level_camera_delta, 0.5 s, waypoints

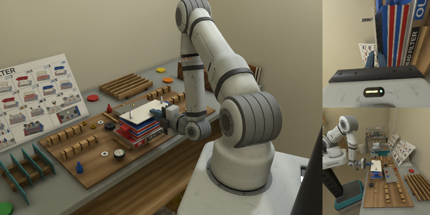R -23 582 947, -70 15 70, 10 99 -10, 11. Base. Camera 703, 1 50 86, 100 -1 0

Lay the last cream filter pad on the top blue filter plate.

R532497492500501489514 B500500500
